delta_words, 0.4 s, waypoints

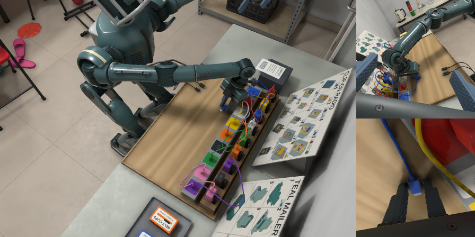R 205 1058 756, -27 94 -19, 57 -1 -82, 25. L 301 777 1054, -58 19 -79, -56 61 56, 110. Base. Camera 1081, 0 84 55, 100 0 0

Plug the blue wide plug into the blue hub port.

R down 2 close 25 L right 0 tipaway 0 B500500500
